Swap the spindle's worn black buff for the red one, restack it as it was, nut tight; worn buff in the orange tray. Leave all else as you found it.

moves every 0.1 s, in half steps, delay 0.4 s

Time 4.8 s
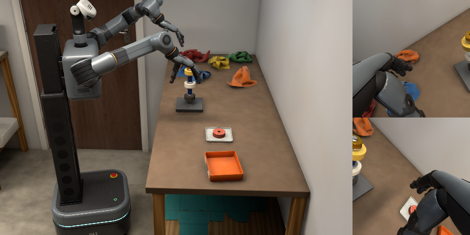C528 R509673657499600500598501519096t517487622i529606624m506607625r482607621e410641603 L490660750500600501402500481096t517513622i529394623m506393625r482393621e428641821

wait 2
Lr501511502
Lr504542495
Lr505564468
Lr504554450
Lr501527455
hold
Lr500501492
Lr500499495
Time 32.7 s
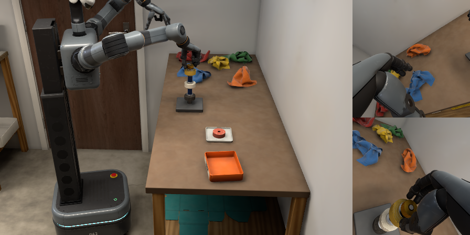C528 R516673706499600501582501557041t517518623i526575625m506575625r487540566e440619620 L471643773500600501402500481096t517513622i529394623m506393625r487460567e405629839

R503500501497602499500
R501500502497600499500e536474595
R500500500498602501500e528474602
R500498500497602502500
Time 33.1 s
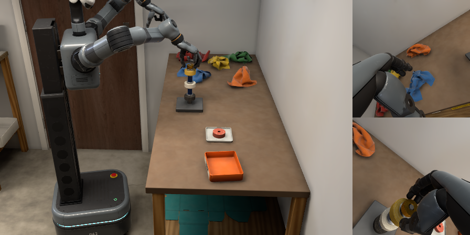C528 R516674706499600502599501487041t517518623i526575625m506575625r487540566e444614629 L471643773500600501402500481096t517513622i529394623m506393625r487460567e405629839

R500498500497596502500e522498592
R500500500497582502500e507488586
R500500500498562501500e496482575
R500498500497532499500
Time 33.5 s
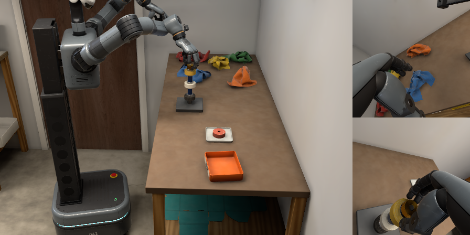C528 R516674706500600502562501421041t517518623i526575625m506575625r487540566e452608648 L471643773500600501402500481096t517513622i529394623m506393625r487460567e405629839

hold
R499498498500502500500
R499500498
hold
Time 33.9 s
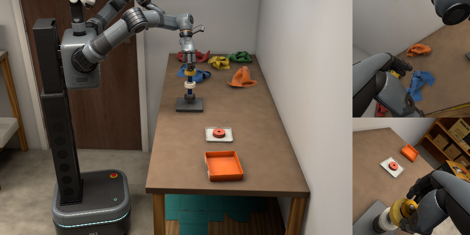C528 R516674706500600500504500400041t517518623i526575625m506575625r487540566e454606666 L471643773500600501402500481096t517513622i529394623m506393625r487460567e405629839

Rt500504500i500496500m500496500
Rt500505500i500495500m500495500
Rt500505500i500495500m500495500
Rt500504500i500495500m500495500
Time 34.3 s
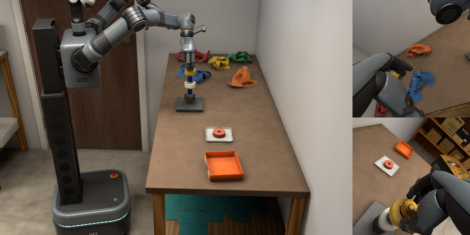C528 R516673706501600500499500400041t517518623i526575625m506575625r487540566e454605668 L471643773500600501402500481096t517513622i529394623m506393625r487460567e404629839

Rt500504500i500495500m500495500
Rt500504500i500495500m500495500
Rt500501500i500499500m500499500
Rt501509498i500496499m500496498r500500499
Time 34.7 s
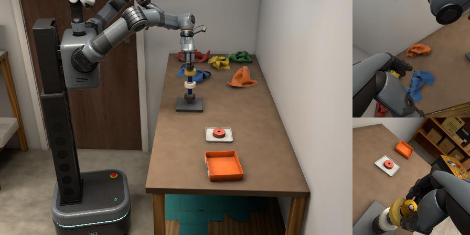C528 R516673706501600500499500400032t517522624i526571625m506571625r487540566e454605668 L471643773500600501402500481096t517513622i529394623m506393625r487460567e404629839

Rt502517496i499492498m500493497r500500497
Rt502521494i499489497m500490496
R500500500500492500500r500500497
R500500500500474500500t502520494i499488496m500489496r500500497
R500498500500452500500
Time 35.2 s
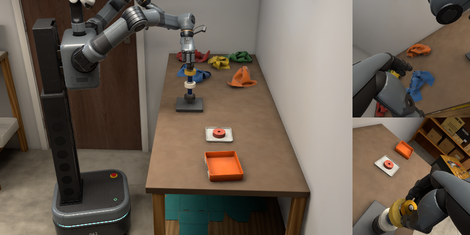C528 R516673706501600500499500400027t517525624i525568625m506567625r487540566e454605668 L471643773500600501402500481096t517513622i529394623m506393625r487460567e405629839

R500498500500426500500i499488497r500500497e478482443
R500498500500406500500r500500497
R497498499502400499500
R497500499502398499500r500501498e467504406
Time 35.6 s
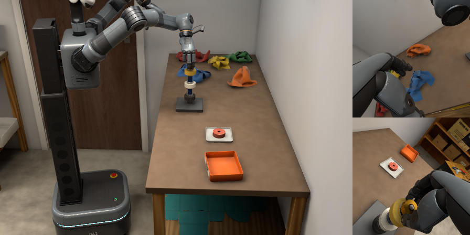C528 R516674706500600500513500401025t517526623i525568625m506567624r487540562e454605666 L471643773500600501402500481096t517513622i529394623m506393625r487460567e404629839

R498500501499400498500
R498500501500400500500
R498500501502400499500r500501499e468536412
R497498499502400499500
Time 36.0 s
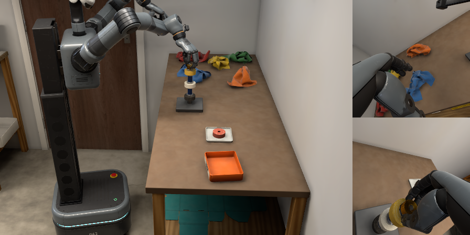C528 R516673706500600500575500434025t517526623i525568625m506567624r487540559e448603650 L471643773500600501402500481096t517513622i529394623m506393625r487460567e404629839

R497498499500404500500
R500498500500408500500
R500498500500412500500
R500498500502418499500
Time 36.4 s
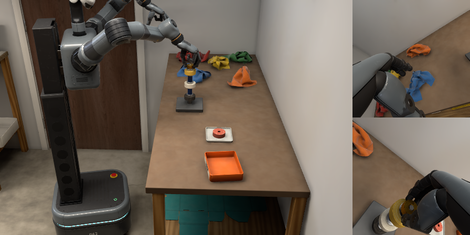C528 R516673706500600500600500505025t517526623i525568625m506567625r487542558e441608631 L471643773500600501402500481096t517513622i529394623m506393625r487460567e404629839

R500498500500416500500e525542495
R502498499499412498500e540550504
R502498499499408498500
R502498499500402500500
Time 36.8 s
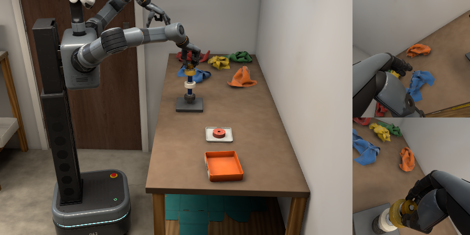C528 R516673706500600500574500567025t517526623i525567625m506567625r487542557e438615622 L471643773500600501402500481096t517513622i529394623m506393625r487460567e404629839

R502496499498398501500
R502496499497396499500
R503496501499398498500e560520585
R503496501497398499500
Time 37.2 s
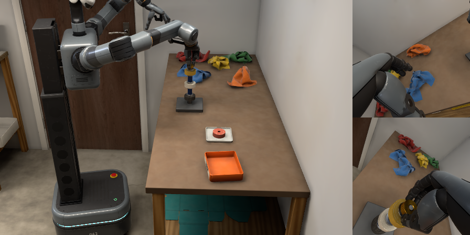C528 R516674706500600500516500599025t517526623i525567625m506566624r487542557e445623623 L471643773500600501402500481096t517513622i529394623m506393625r487460567e404629839

R503496501497404499500
R503498501497418499500t500520494r500501499e529504588
R502498499497440499500
R500496500496470500500
